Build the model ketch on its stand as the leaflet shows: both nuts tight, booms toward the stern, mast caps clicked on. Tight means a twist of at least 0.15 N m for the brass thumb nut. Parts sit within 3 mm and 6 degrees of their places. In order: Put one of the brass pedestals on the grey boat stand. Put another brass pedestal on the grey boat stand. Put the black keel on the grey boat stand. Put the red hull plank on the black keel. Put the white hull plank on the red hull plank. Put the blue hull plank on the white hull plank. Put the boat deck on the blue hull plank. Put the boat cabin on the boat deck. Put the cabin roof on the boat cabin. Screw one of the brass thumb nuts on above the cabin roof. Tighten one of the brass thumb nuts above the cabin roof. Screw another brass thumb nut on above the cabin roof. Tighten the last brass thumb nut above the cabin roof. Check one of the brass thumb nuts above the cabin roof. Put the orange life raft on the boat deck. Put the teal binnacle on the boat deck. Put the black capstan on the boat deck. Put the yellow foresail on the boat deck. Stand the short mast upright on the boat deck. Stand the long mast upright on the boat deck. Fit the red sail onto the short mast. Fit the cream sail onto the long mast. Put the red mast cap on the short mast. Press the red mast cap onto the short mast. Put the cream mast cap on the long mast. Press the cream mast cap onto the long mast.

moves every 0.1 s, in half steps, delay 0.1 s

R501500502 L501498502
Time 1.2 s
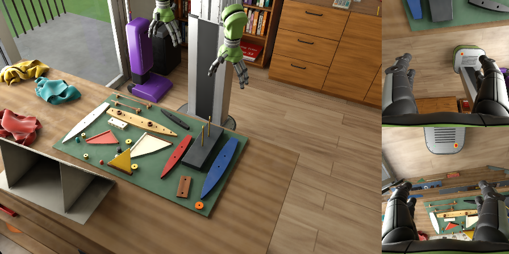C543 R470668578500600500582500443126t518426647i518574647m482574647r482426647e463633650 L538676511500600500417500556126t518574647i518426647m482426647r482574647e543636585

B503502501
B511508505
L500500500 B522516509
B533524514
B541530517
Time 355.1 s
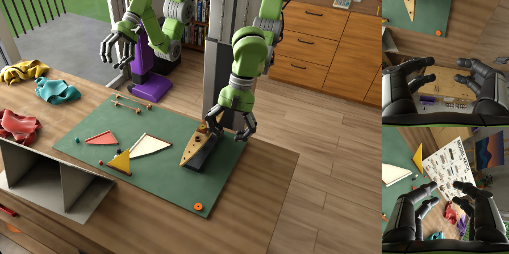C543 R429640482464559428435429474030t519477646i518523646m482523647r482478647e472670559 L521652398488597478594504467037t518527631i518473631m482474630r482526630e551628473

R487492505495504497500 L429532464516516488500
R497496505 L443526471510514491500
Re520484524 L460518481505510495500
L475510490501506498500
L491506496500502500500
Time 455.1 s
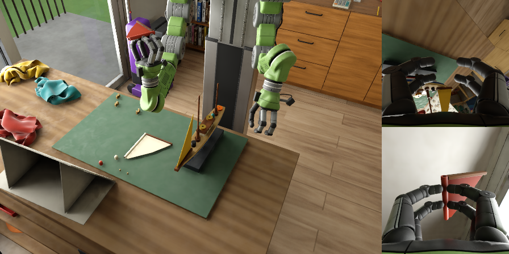C543 R468617488510402519426506567005t518489631i518510630m482510630r482489632e480664550 L558682439480590462509463408037t519527631i518474631m482474631r482526631e575663530

R610514504494540567500
R610526502492540568500
R605538501487540567500
R600548498484538568500
R594560496482538568500
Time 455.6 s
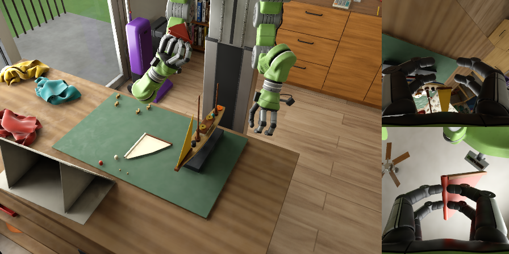C543 R499624488569428510463477590005t518489631i518510630m482510630r482489632e480668556 L558682439480590462509463408037t519527631i518474631m482474631r482526631e575663530

R589568495477538567500
R579572495475534568500
R566572494473532566500
R550564494475528558500
R534554498479522548500
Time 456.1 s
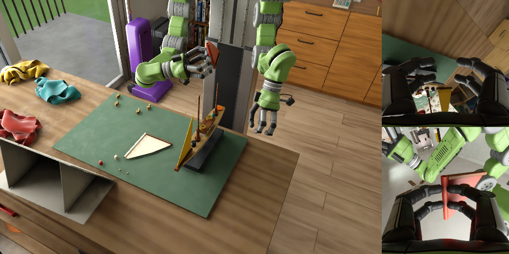C543 R522644486598480492505488599005t518489631i518510630m482510630r482489632e483670564 L558682439480590462509463408037t519527631i518474631m482474631r482526631e575663530

R520540499485514532500
R510526500492508518500t500506497i500491495r500512492
R504514501
R500504502499500502500
hold
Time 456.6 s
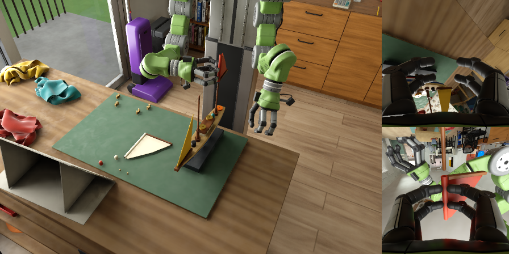C543 R526653485599500484516500599005t518489631i518510630m482510630r482489632e484670567 L558682439480590462509463408037t519527631i518474631m482474631r482526631e575663530

hold
hold
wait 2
R499498504501504498500
R497498505501508496500
R497498503499508496500
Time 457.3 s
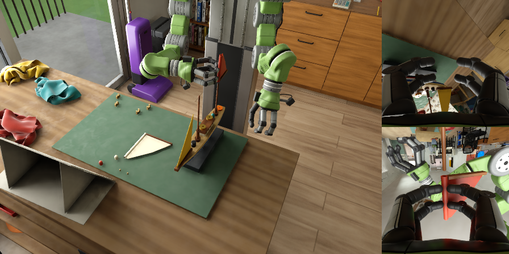C543 R525653485598499482518499598005t518489631i518510630m482510630r482489632e484671569 L558682439480590462509463408037t519527631i518474631m482474631r482526631e575663530

hold
hold
hold
hold
hold
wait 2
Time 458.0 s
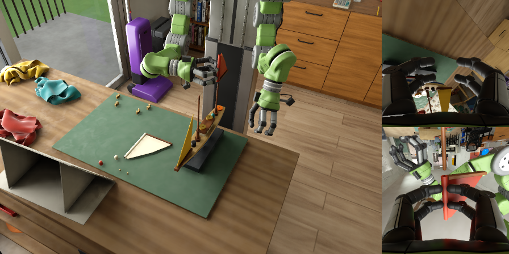C543 R525652485598498480520499598005t518489631i518510630m482510630r482489632e485671570 L558682439480590462509463408037t519527631i518474631m482474631r482526631e575663530

hold
R501500504
hold
R501500504
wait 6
R500498502500498500500
R500500500
